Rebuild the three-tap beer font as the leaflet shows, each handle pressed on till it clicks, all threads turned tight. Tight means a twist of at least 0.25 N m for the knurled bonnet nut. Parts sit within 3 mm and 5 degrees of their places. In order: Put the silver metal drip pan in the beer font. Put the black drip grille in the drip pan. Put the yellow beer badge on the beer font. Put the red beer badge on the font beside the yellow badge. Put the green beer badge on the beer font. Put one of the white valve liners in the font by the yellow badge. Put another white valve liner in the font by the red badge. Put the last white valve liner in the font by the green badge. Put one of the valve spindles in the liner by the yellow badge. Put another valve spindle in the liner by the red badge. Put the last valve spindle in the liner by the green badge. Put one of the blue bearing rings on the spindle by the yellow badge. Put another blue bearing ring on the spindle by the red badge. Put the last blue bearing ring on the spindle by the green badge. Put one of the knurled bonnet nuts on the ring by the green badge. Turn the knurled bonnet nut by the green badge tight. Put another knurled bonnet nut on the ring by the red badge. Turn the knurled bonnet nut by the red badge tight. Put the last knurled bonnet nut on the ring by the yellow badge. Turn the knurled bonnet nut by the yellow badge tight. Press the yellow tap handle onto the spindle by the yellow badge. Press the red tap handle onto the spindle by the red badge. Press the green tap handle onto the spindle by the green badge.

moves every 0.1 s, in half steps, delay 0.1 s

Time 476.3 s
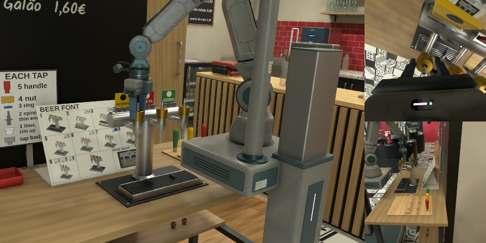C514 R468577561499600500528500596051e535461570

R502500500500378502500
R500500500500378502500
R500500502502380500500
R500500502502380500500
R500500500500380502500
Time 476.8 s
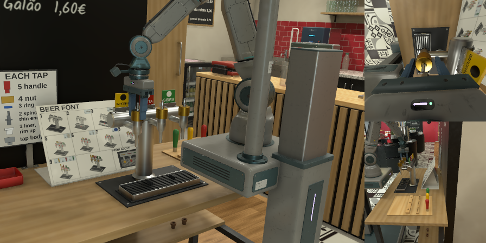C514 R468577561499600500425500567051e534462574

R500498500500380502500
R500498500500380500500e498506533
R500500500500380500500
R500500502500380500500
R500500500500378502500
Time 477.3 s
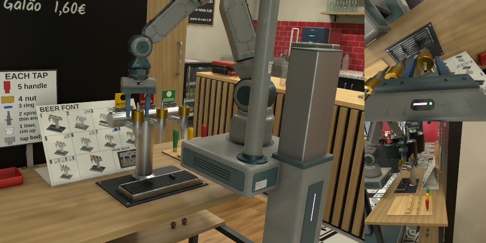C514 R468577561500600500408499462051e534463581

R500500500500378502500
R500500502500380500500
R500500502500388500500
R500500500500430502500
hold
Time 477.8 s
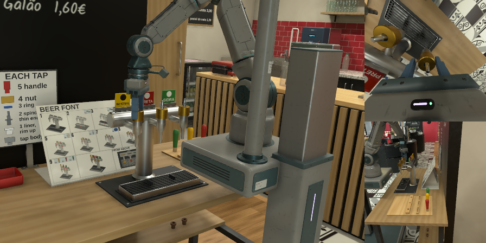C514 R468577561500600500493500400051e532467593

R500500498500496500500
R500500500
hold
R502500500500510500476
R500500500500546500500
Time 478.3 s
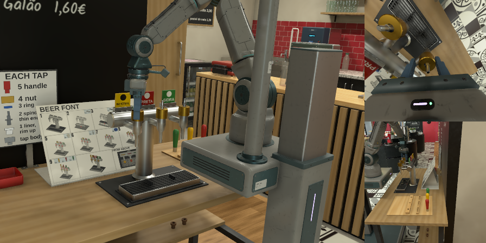C514 R468578561499600500505500400051e532468594

R500500500500586500500
R500500506500608498500
R500500506500612498500
R500500506500612500500
R500500506500612500500
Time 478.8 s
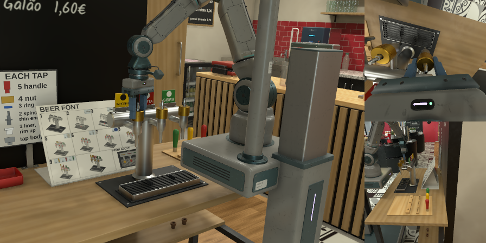C514 R468578560499600500437499423040e533465585

R500500506500612500500
R500500506500612500500
R500500506500612500500
R500500506500612498500
R500500506500612498500
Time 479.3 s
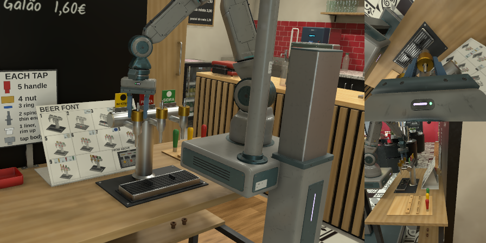C514 R468578560499600500401499514040e534462577

R498500507500612498500
R498500507500612498500
R498500507500612498500
R498500507498612499500
R498500507498612499500
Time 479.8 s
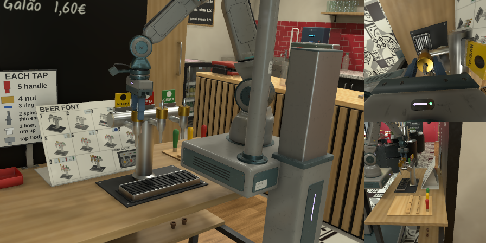C514 R468578560499600500460499592040e535462572

R498500507498612499500
R498502507498612499500
R498502507498612500500
R498502507498614500500
R498502507498614500500
